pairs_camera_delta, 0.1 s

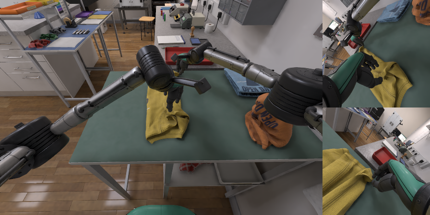R 103 -199 715, -5 52 86, -27 -83 49, 4, tips 15 37 124, 21 57 126, 4 56 125, -13 57 122, -27 59 109. L 42 -12 461, -1 68 73, -44 65 -61, 34, tips 15 -23 125, 21 -72 125, 4 -71 125, -12 -72 121, -28 -73 109. Base. Head 0 42. Camera 1324, 0 -68 -74

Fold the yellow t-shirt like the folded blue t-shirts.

R: position x=-13 y=+1 z=+1 rotation rx=+0.2 ry=+0.1 rz=+0.0 grip=-1 thumb thumb_x=+0 thumb_y=+0 thumb_z=+0 index index_x=+0 index_y=+0 index_z=+0 middle middle_x=+0 middle_y=+0 middle_z=+0 ring ring_x=+0 ring_y=+0 ring_z=+0 little little_x=+0 little_y=+0 little_z=+0 | L: position x=+9 y=+6 z=+5 rotation rx=+0.1 ry=-0.4 rz=-0.8 grip=-1 thumb thumb_x=+0 thumb_y=-1 thumb_z=+0 index index_x=+0 index_y=+0 index_z=+0 middle middle_x=+0 middle_y=+0 middle_z=+0 ring ring_x=+0 ring_y=+0 ring_z=+0 little little_x=+0 little_y=+0 little_z=+0 | base forward=+0 left=+0 turn_left=+0.0 | head pan=+0.0 tilt=+0.1
